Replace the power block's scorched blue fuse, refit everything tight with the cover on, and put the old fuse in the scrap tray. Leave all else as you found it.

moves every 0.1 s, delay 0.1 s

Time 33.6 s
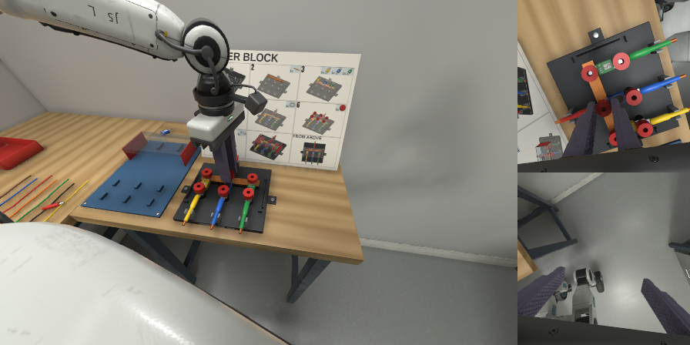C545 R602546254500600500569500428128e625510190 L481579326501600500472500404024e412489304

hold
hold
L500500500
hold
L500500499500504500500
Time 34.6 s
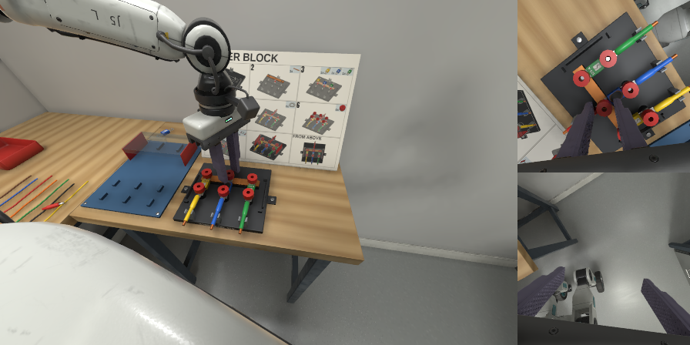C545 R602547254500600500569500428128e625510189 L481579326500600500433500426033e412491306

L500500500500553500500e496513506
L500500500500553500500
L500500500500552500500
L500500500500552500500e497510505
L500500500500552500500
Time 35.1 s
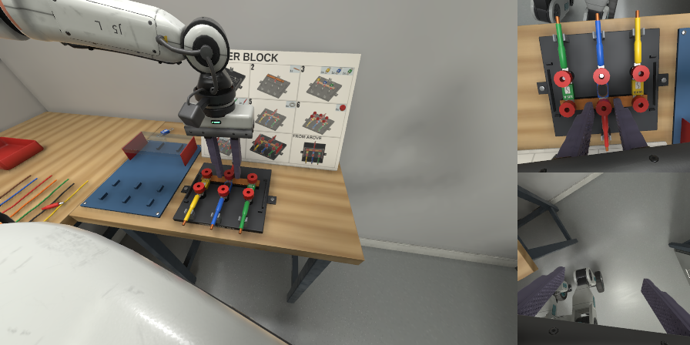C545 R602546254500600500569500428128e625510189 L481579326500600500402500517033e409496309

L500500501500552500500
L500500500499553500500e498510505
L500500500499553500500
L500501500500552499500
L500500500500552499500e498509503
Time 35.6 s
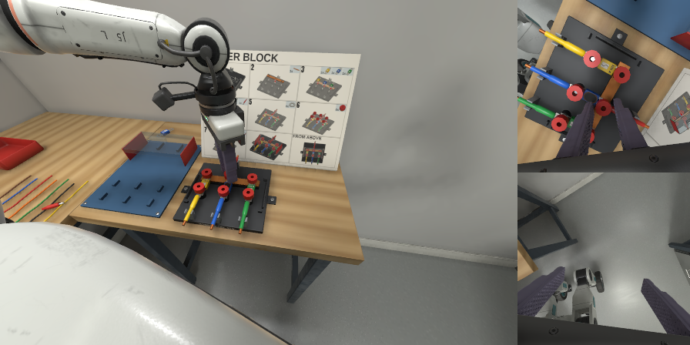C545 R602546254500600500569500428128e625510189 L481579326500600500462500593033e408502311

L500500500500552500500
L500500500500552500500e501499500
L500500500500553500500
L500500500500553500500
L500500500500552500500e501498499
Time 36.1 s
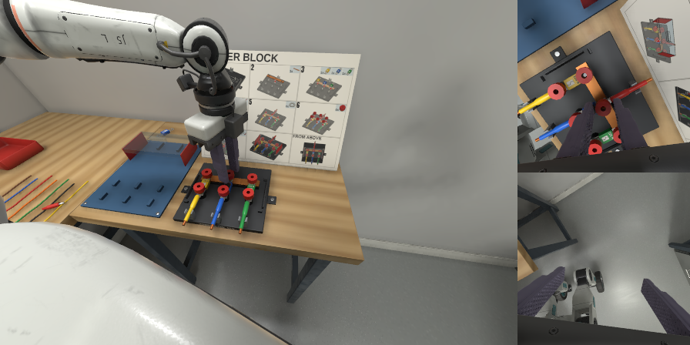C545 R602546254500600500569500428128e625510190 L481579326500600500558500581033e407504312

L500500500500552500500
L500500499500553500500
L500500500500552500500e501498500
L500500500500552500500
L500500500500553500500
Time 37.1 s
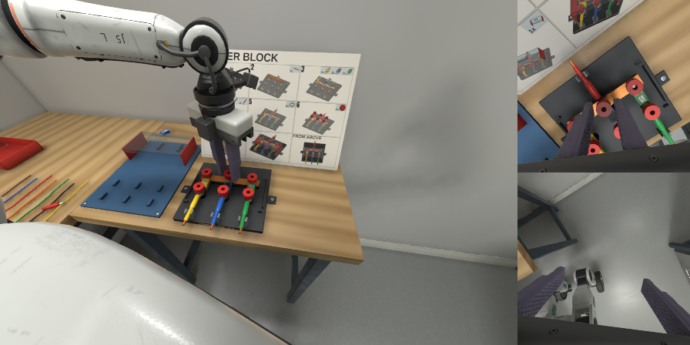C545 R602546254500600500569500428128e625510189 L481579326500600500581500442033e407503312

hold
hold
hold
hold
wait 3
L500500500500477500500
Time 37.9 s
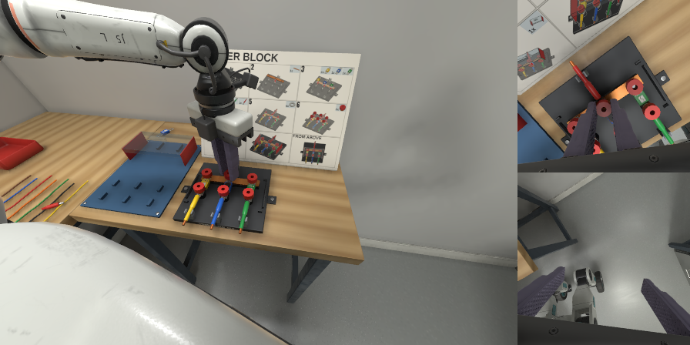C545 R602546254500600500569500428128e625510190 L481579326500600500581500441023e407503312

L500500500500455500500
L500500499500449500500
L500500499500448500500e503492497
L500500499500447500500
L501500499500448500500
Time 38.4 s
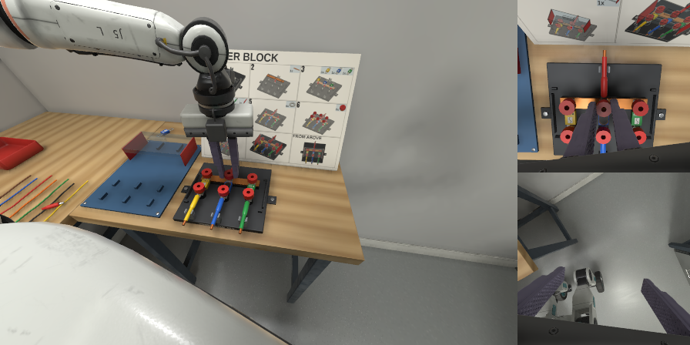C545 R602546254500600500569500428128e625510189 L481579326500600500599500511023e408500310

L501500499499448500500
L501500500499447500500e504491496
L501500500500447500500
L501500500500448500500
L501500500500448500500e506489495
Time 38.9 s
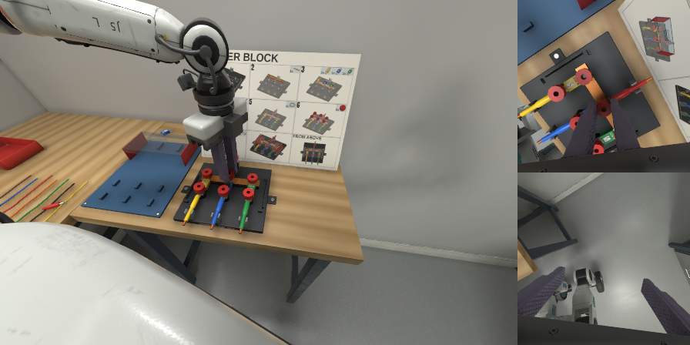C545 R602546254500600500569500428128e625510190 L481579326500600500543500590023e410494307

L502500500500448500500
L502500500500447500500e503496499
L502500501500447500500e502499500
L502500501500448500500e501501501
L501500501500448500500e500501501
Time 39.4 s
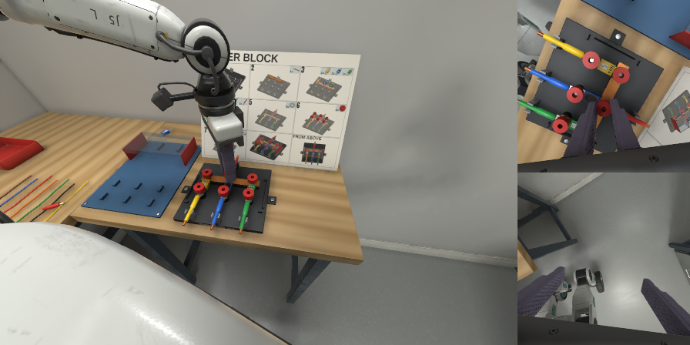C545 R602547254500600500569500428128e625510189 L481579326500600500447500585023e412490305

L501500501500448500500e499502501
L501500501500447500500e501500500
L501500501500447500500e500501500
L501500501501448500500e501499500
L501500501501448500500e500500501
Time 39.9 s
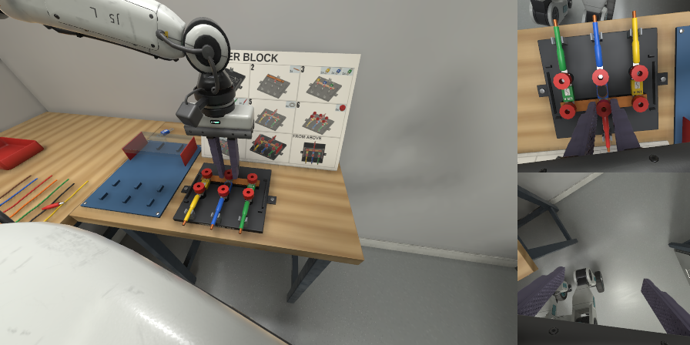C545 R602546254500600500569500428128e625510190 L481579326500600500400500501023e412490305

L501500501500447500500e501499500
L500500501500447500500e500500500
L500500501500448500500
L500500501500448501500e506490494
L500500501500451501510
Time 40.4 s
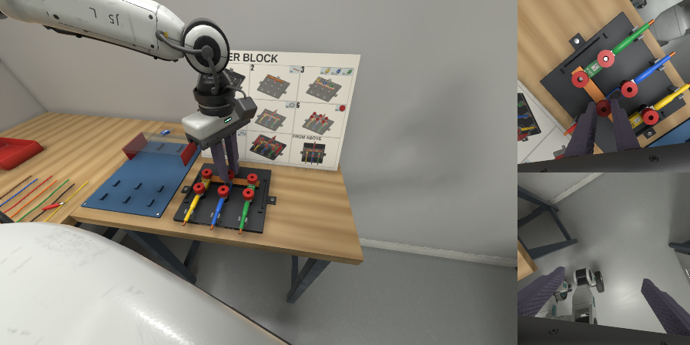C545 R602547254500600500569500428128e625510189 L481579326501600500446500416023e412489304

L500500501500470500500
L500500501500490500500
hold
hold
hold
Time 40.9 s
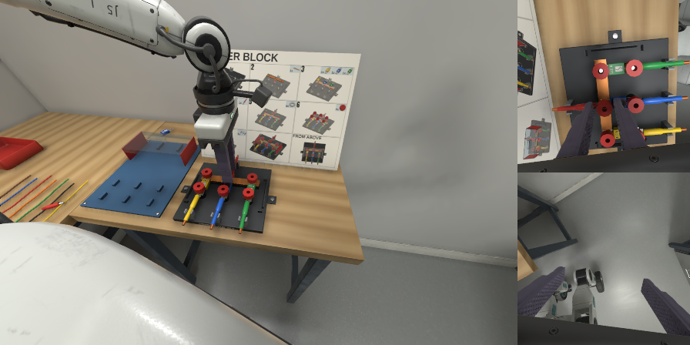C545 R602546254500600500569500428128e625510190 L481579326501600500490500400033e414485302

L500500499500504501500
L500500499500522500500
L500500500500542500500e492513508
L499500500500551500500
L500500500500552500500
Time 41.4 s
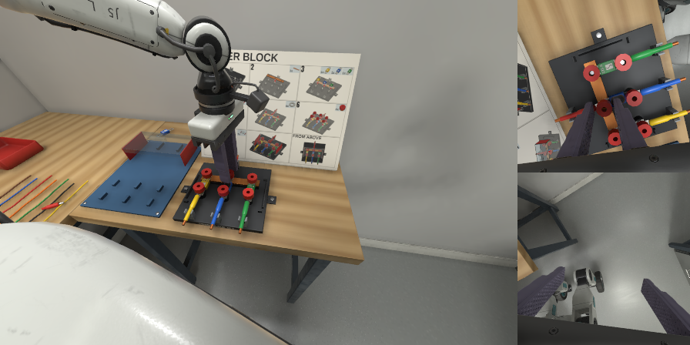C545 R602546254500600500569500428128e625510190 L481579326500600500458500409033e413488304

L500500500500552500500e494513507
L500500500500553500500
L500500500500553500500
L500500500500552500500e495512506
L500500500499552500500
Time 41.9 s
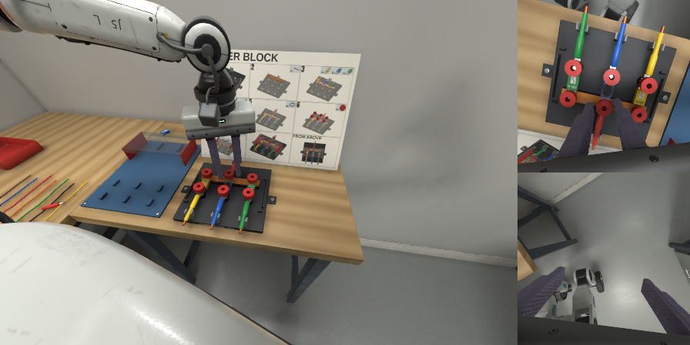C545 R602546254500600500569500428128e625510189 L481578326500600500401500488033e410494308

L500500501499552499500
L500500500500552499500e496510504
L500500499500553500500
L500500500500553500500
L500500500500552500500e497510504
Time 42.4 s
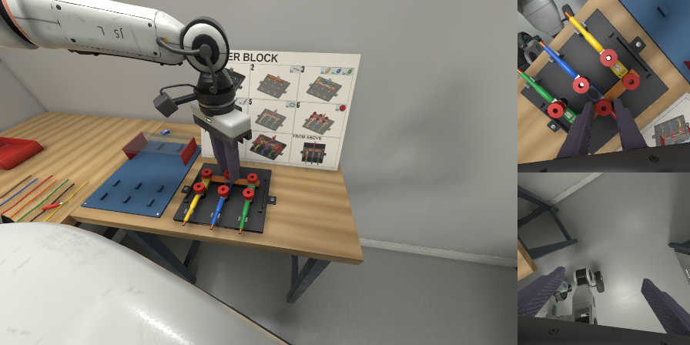C545 R602546254500600500569500428128e625510189 L481579326500600500436500577033e408500310

L500500500500552500500
L500501500500552500500
L500500500500552500500
L500500500499553500500e499500500
L500500500499553500500
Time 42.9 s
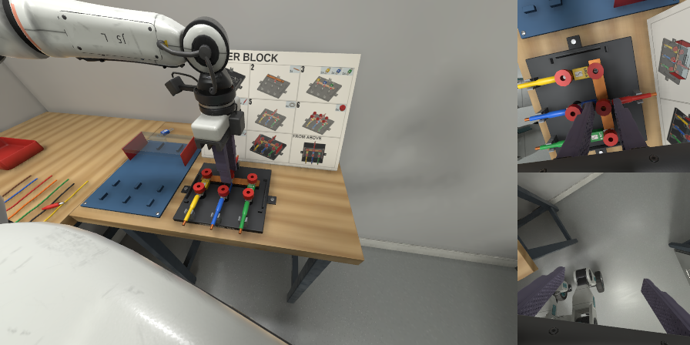C545 R602547254500600500569500428128e625510189 L481579326500600500531500595033e407504312

L500500500500552500500e500498499
L500500500500552500500
L500500500500552500500
L500500500500552500500e500500500
L500500500500553500500
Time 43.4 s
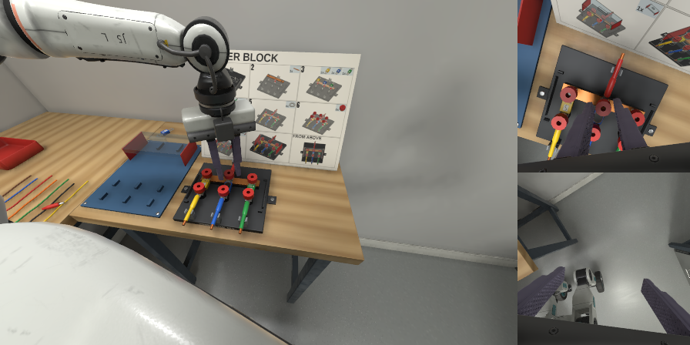C545 R602546254500600500569500428128e625510190 L481579326500600500597500525033e407504312

L500500500500553500500
L500500500499549500500e500500500
L500500500499530500500
L500500500500510500500
L500500500
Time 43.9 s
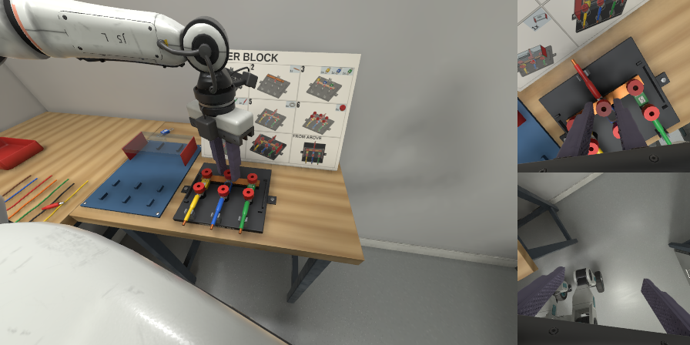C545 R602546254500600500569500428128e625510189 L481579326500600500582500442033e407504312

L500500500500500500467
hold
hold
hold
hold
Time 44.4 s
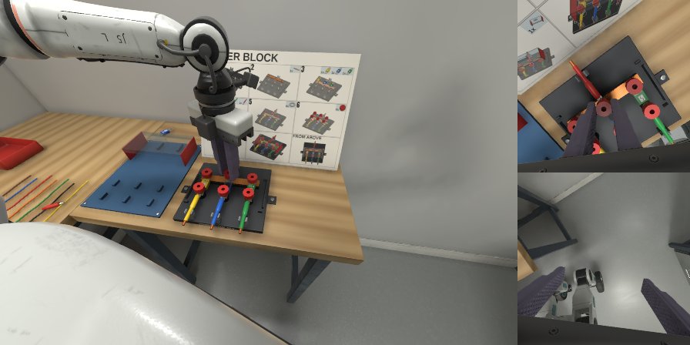C545 R602546254500600500569500428128e625510189 L481579326500600500581500441024e407504312

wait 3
L500500500500477500500
L500500500500455500500
L500500500500448500500
L500500500500448500500e502492497
L501500500500448500500
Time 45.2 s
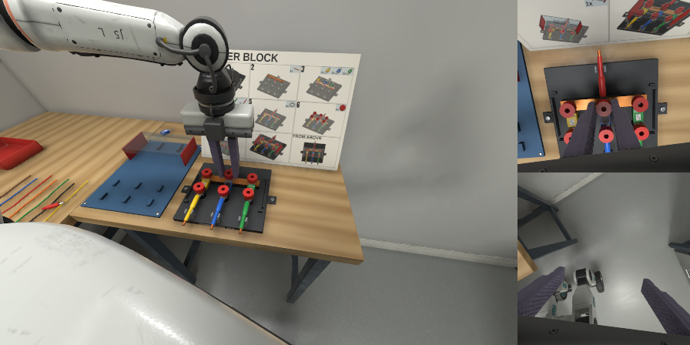C545 R602546254500600500569500428128e625510190 L481579326500600500600500501024e408501310

L501500500500447500500
L501500500500447501500e504491496
L501500500500448501500
L501500500500448500500
L501500500500447500500e504490495
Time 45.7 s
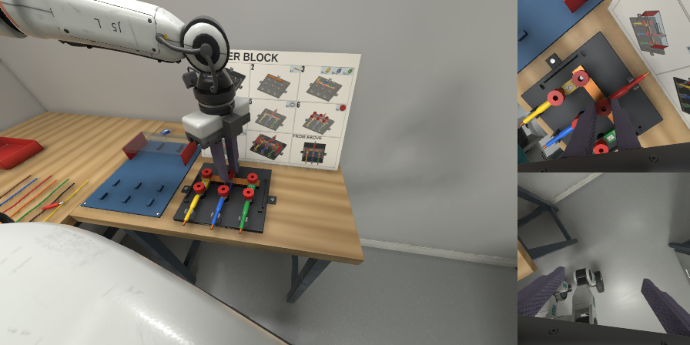C545 R602546254500600500569500428128e625510190 L481578326500600500553500585024e409496308

L501500500500447500500
L501500500500448500500
L501500500500448500500e505490496
L501500501500447500500e501498500
L501500501500448500500e501499500
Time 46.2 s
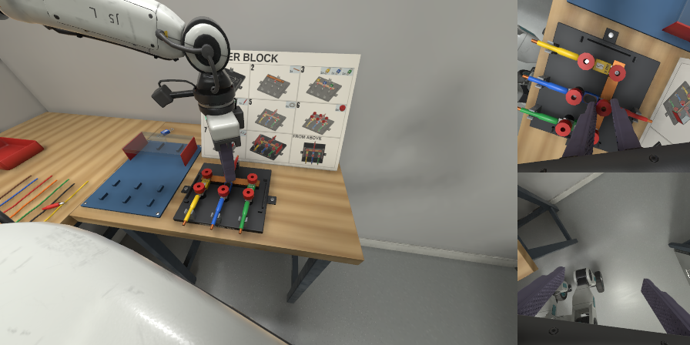C545 R602547254500600500569500428128e625510190 L481579326500600500456500590024e412490305

L501500501500448500500e500501500
L501500501500447500500e501499499
L501500501500447500500e500500500
L501500501500448500500e501499500
L501500501500448500500e501500501
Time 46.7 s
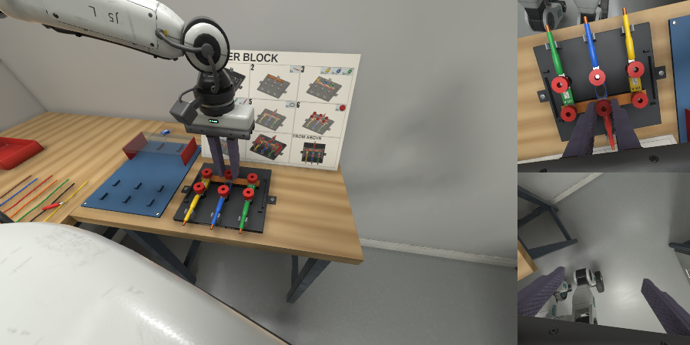C545 R602546254500600500569500428128e625510190 L481578326500600500401500511024e412490305

L501500501500448501500e500503502
L501500501500447501500e500501501
L500500501500447501500e501500501
L500500501500448501500e502499500
L500500501500448501500
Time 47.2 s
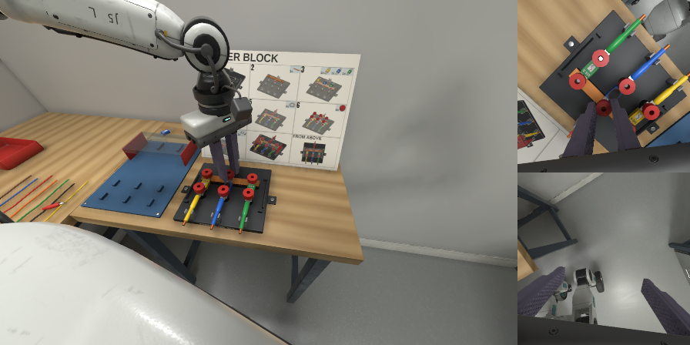C545 R602546254500600500569500428128e625510190 L481578326500600500438500422024e412490305

L500500501500451501510e507489494
L500500501500470501509
L500500501500490500500
hold
L500500499500504500500
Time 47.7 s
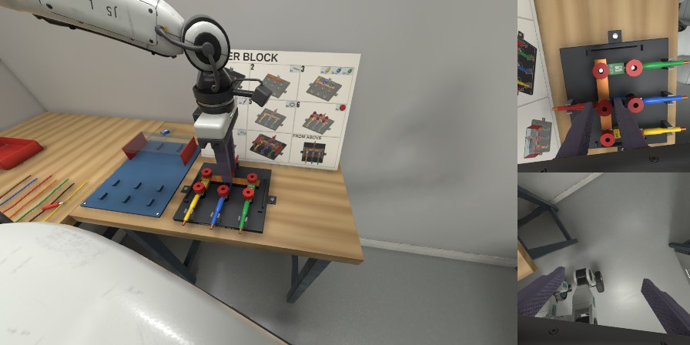C545 R602546254500600500569500428128e625510190 L481578326501600500490500400034e413487303

L500500499500523501500
L500500500500544501500
L500500500500553500500e493515509
L500500500500555500500
L499500500500555500500
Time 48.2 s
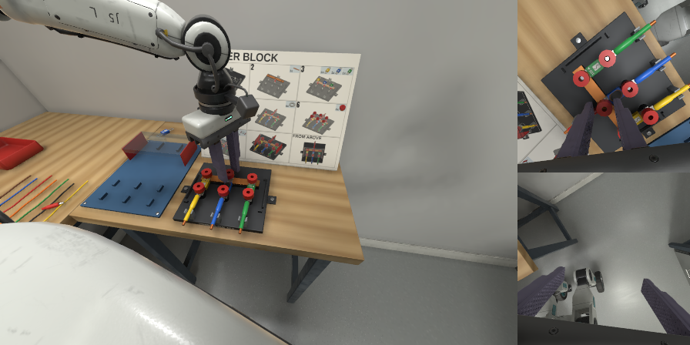C545 R602546254500600500569500428128e625510189 L481578326500600500431500428033e412491305

L500500500499554500500e494513507
L500500500499554500500
L500500500500554500500
L500500500500555499500e496512505
L500501500500555499500
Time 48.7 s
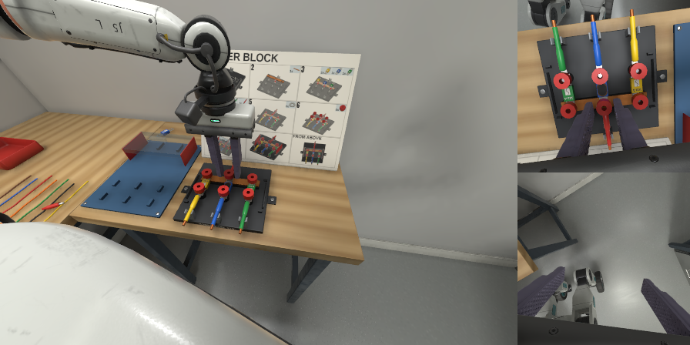C545 R602547254500600500569500428128e625510189 L481578326500600500403500524033e409497309

L500501501500554500500
L500500500500554500500e499510505
L500500500500555500500
L499500500500555500500
L500499500500554500500
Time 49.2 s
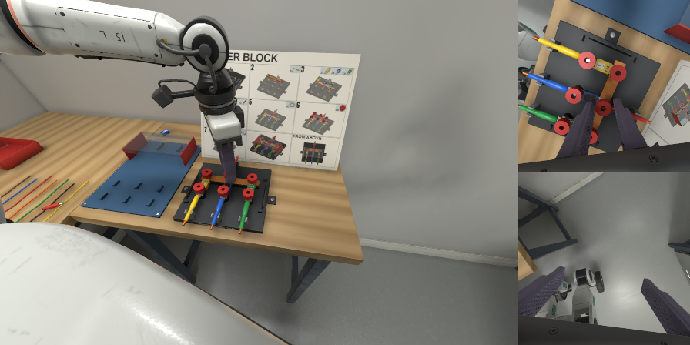C545 R602547254500600500569500428128e625510189 L481578326500600500472500596033e408502311

L501500499500554500500
L500501500499555500500
L500500500499555500500
L500500500500554500500e500496498
L500500500500550500500
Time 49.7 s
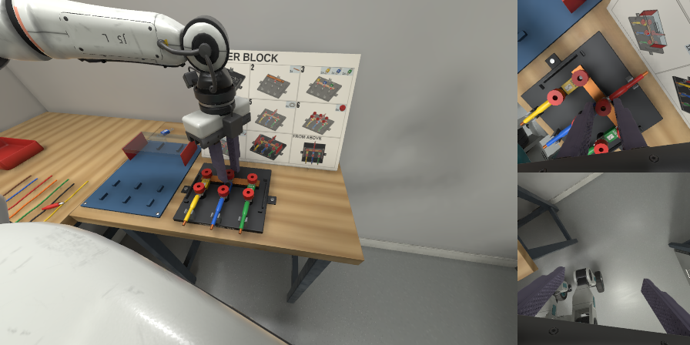C545 R602547254500600500569500428128e625510189 L481578326500600500569500572033e407505312

L500500500500531500500
L500500500500511500500
hold
L500500500500500500467
L500500500
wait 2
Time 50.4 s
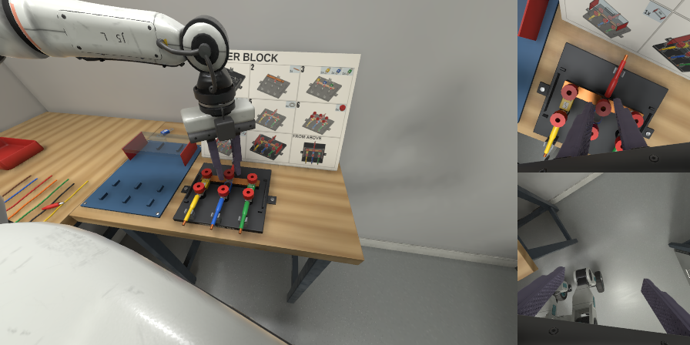C545 R602546254500600500569500428128e625510189 L481578326500600500591500541033e407504312

hold
hold
L501500500500496500500
L501500500500477500500
L501500500500456500500
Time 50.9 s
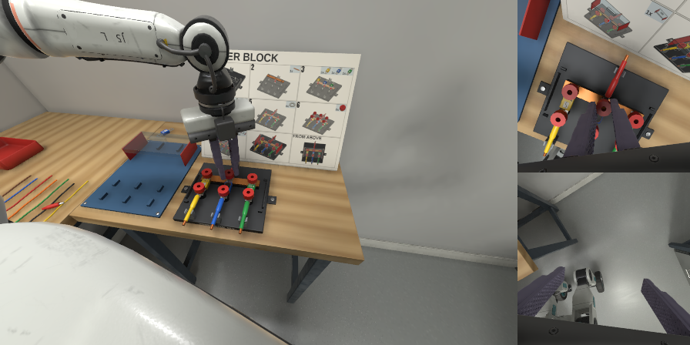C545 R602546254500600500569500428128e625510189 L481578326500600500590500543023e408504312

L501500500500447500500e501493497
L501500500500445500500
L501500500500445500500
L501500500500445500500e502492496
L501500500500446500500
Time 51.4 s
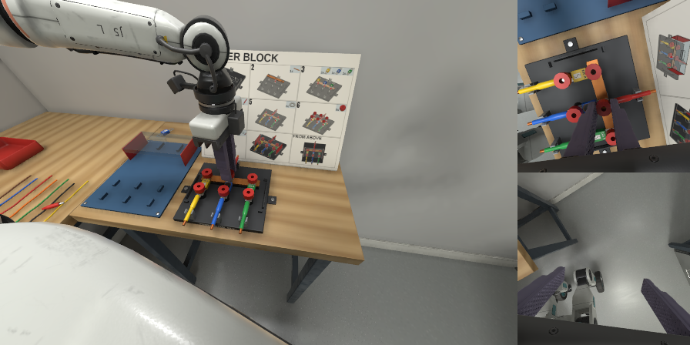C545 R602546254500600500569500428128e625510190 L481578326500600500517500599023e409499310

L501500500500446500500
L501500500500445500500e504489495
L501500500500445500500
L501500500500445500500e505489495
L501500501500446500500
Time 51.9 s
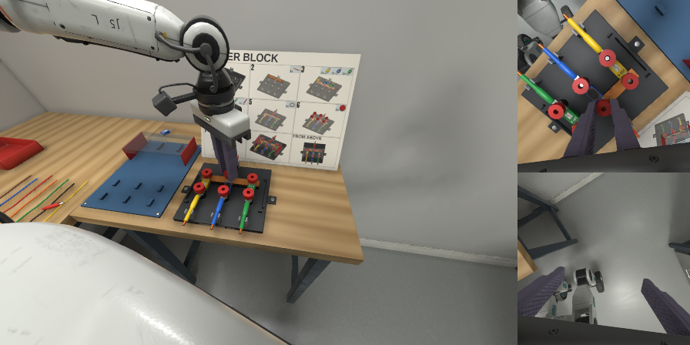C545 R602546254500600500569500428128e625510190 L481578326500600500423500564023e410493307

L501499501500446500500e505490495
L501499501500445501500e503496498
L501499501500445500500e500502501
L501499501500446500500e501500500
L501499501500446501500e501498500
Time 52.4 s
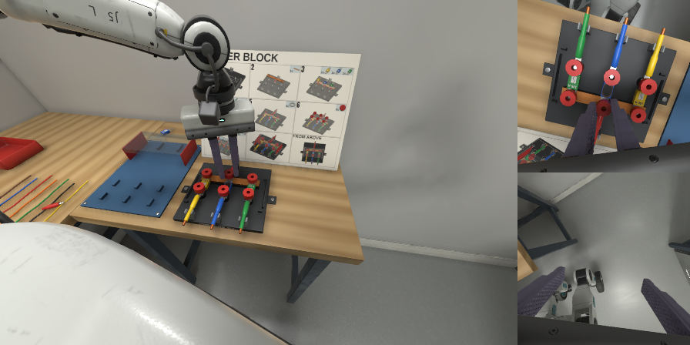C545 R602546254500600500569500428128e625510189 L481578326500600500406500466023e412490305

L501499501500445501500e502498500
L501499501500445500500
L501499500500449500500
L500497500500469501500e505492495
L500495500500490500500
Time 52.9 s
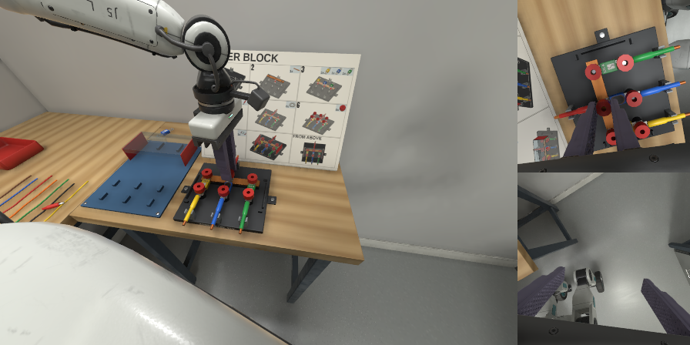C545 R602547254500600500569500428128e625510189 L481578326500600500481500402023e413486303

L500496500
L500498500500500500500
hold
hold
L499498500
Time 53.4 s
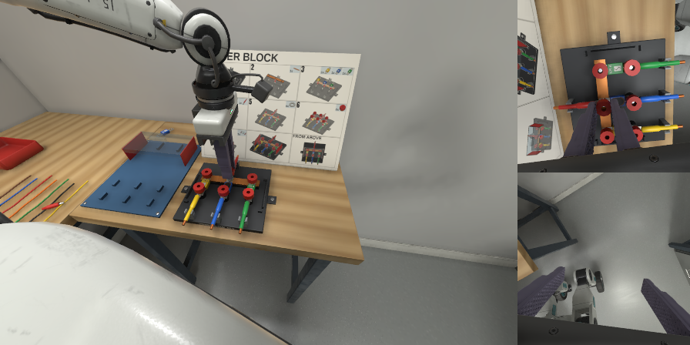C545 R602546254500600500569500428128e625510190 L481576326500600500490500401023e413486302

L499495500500501500500
L498491501500504500500
L495488501500510500500
L490491502500523500500
L485497503500534500500
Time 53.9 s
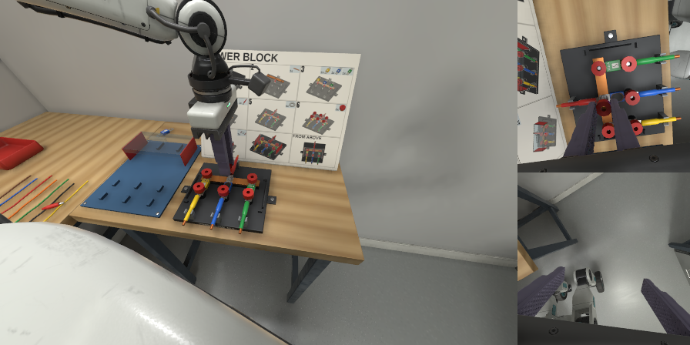C545 R602546254500600500569500428128e625510189 L480573326500600500482500402023e411486301

L481500503500541500500e478519502
L478500504500546501500e477522502
L478500504500548501500e478521500
L479501504500548500500e479520498
L479500504500548500500e480520497
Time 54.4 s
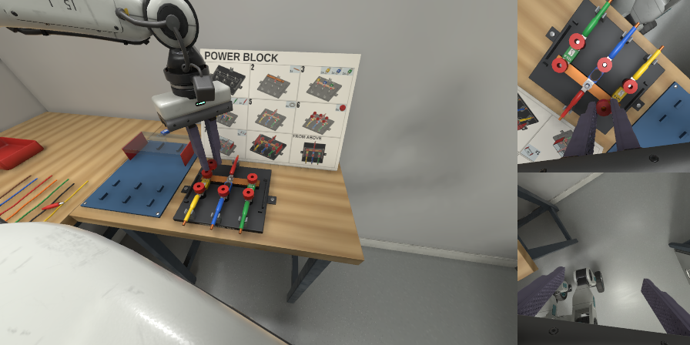C545 R602546254500600500569500428128e625510189 L469572328500600500417500444023e400496301

L478500504500548500500
L478500504500548500500
L479501504500548500500
L479502504500548501500
L478503505500548501500e486521495
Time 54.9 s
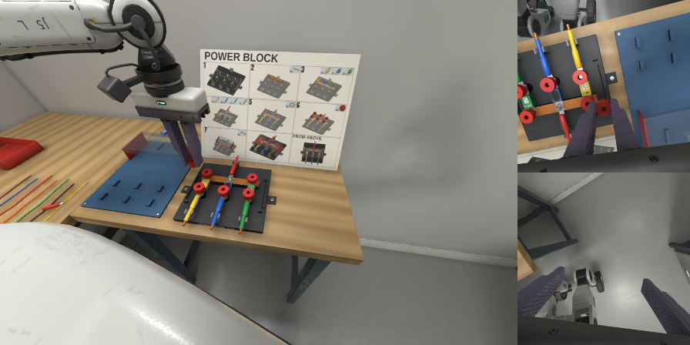C545 R602547254500600500569500428128e625510189 L457572330501600500405501532023e389507299

L478505504500548500500
L479508504500547500500
L480512504500545500500
L482516503500540500500
L487519502500529500500
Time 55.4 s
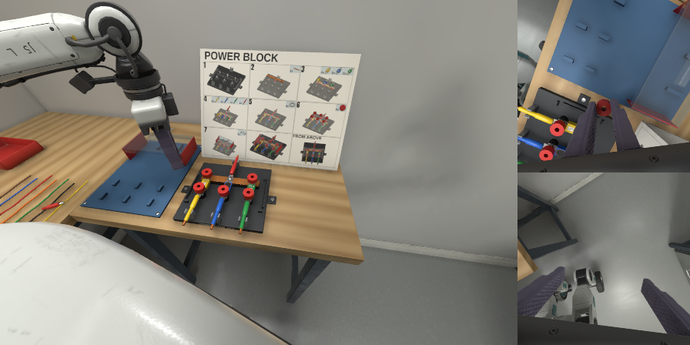C545 R602546254500600500569500428128e625510190 L446576333500600500466500594023e381519295

L493519501500517501500
L497516500500508501500
L500511500
L500507500
L500504500500500499511
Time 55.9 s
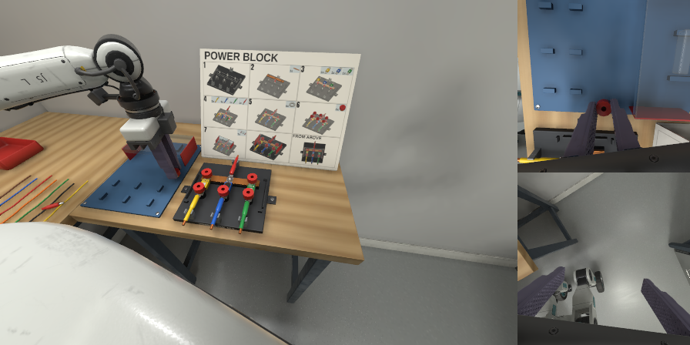C545 R602546254500600500569500428128e625510189 L442585333499600500496500600023e379524293

hold
hold
hold
hold
hold
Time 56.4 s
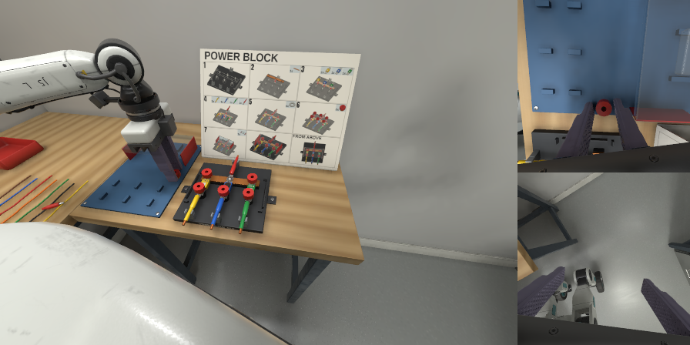C545 R602546254500600500569500428128e625510189 L442586333500600500496500600034e379525293

hold
hold
L500494501
L501488500500501500500
L503484498500507500500
L506482496500515500500
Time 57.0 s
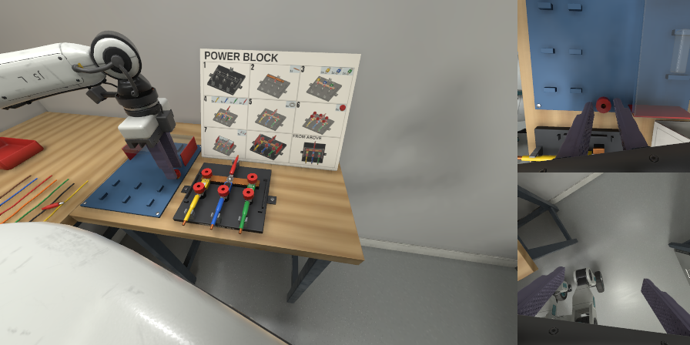C545 R602546254500600500569500428128e625510189 L442582333500600500498500600034e379524293

L513484494500529500500
L518487490500540500500e509486508
L520490489500546500500e510488509
L521493489500549500500e511487509
L522496488500550500500
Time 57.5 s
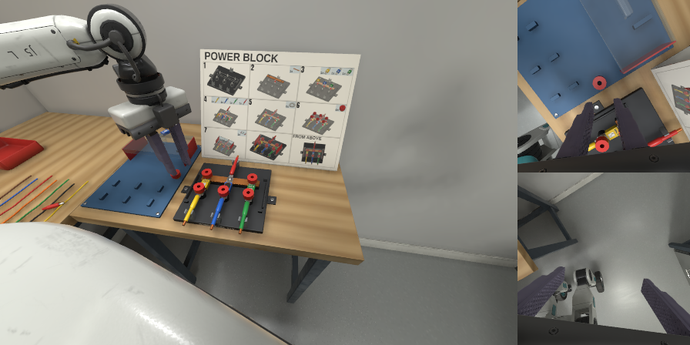C545 R602547254500600500569500428128e625510190 L450575329500600500561500579034e383517296

L521498488500549500500
L521498489499549499500
L521499488499549499500
L522499488500549499500e514492510
L522499489500550500500e514492511
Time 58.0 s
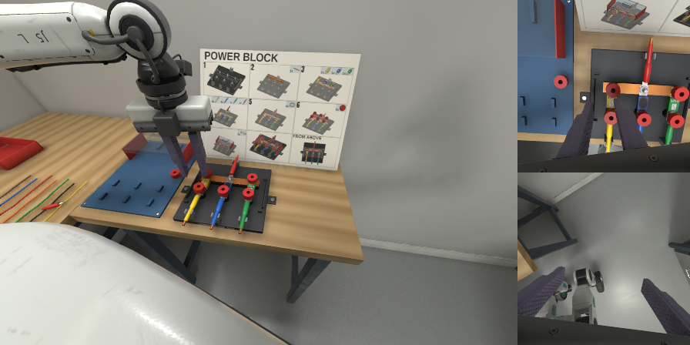C545 R602546254500600500569500428128e625510190 L463574322500600500600500496034e390510301

L521500489500550500500e516492511
L521499489500549500500e517493511
L521499488499549499500
L520499489499547499500
L516499492500537500500
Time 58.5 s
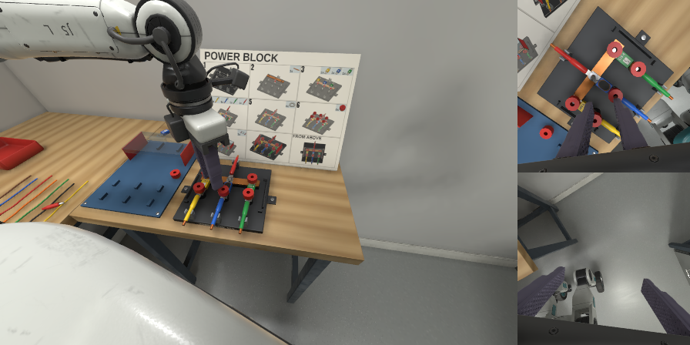C545 R602547254500600500569500428128e625510189 L474573316500600500554500416034e399505307

L512500494500526500500
L506500497500513499500
L501500499500504499500
hold
hold
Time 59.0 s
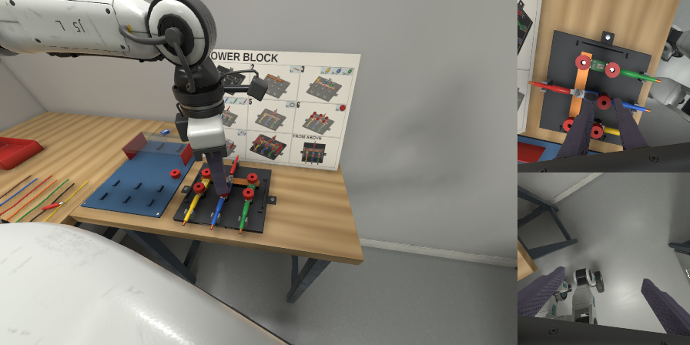C545 R602546254500600500569500428128e625510189 L479573313500600500524500403034e404503309

L501506500500499500500
L501513500500498500500
L500515500
L500513500
L500508500500500500500
